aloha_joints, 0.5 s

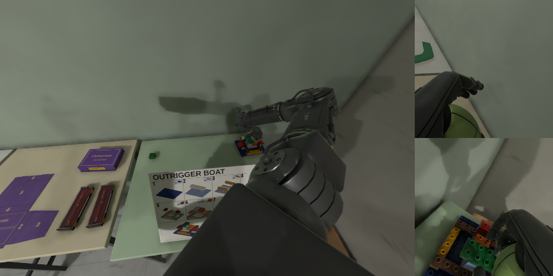R joints 33 88 -73 87 54 -71 149, 261 -675 74, 14 -10 -98, -62 -79 0, 27, tips 16 18 107, 16 75 108, 6 44 67, -10 40 59, -22 40 53. L joints 60 27 -10 108 47 -86 86, 575 162 556, 40 -84 -37, -89 -45 4, 96, tips 15 12 123, 21 -106 124, 4 -106 125, -13 -107 122, -28 -104 102. Torso joints 460. Base. Head -50 46. Camera 75 -64 690, 45 -53 -72, -76 -64 0
[1.052, 0.477, -0.171, 1.890, 0.824, -1.495, 1.507, 1.00, 0.015, 0.012, 0.123, 0.021, -0.106, 0.124, 0.004, -0.106, 0.125, -0.013, -0.107, 0.122, -0.028, -0.104, 0.102, 0.573, 1.533, -1.273, 1.513, 0.938, -1.242, 2.596, 0.28, 0.016, 0.018, 0.107, 0.016, 0.075, 0.108, 0.006, 0.044, 0.067, -0.010, 0.040, 0.059, -0.022, 0.040, 0.053, 0.460, 0.000, 0.000, 0.000, -0.870, 0.801]

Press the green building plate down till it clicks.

[1.052, 0.477, -0.171, 1.889, 0.824, -1.495, 1.507, 1.00, 0.015, 0.012, 0.123, 0.021, -0.106, 0.124, 0.004, -0.106, 0.125, -0.013, -0.107, 0.122, -0.028, -0.104, 0.102, 0.545, 1.565, -1.290, 1.479, 0.961, -1.169, 2.567, 0.28, 0.016, 0.017, 0.107, 0.016, 0.076, 0.107, 0.006, 0.044, 0.073, -0.010, 0.040, 0.064, -0.021, 0.039, 0.059, 0.460, 0.000, 0.000, 0.000, -0.869, 0.801]
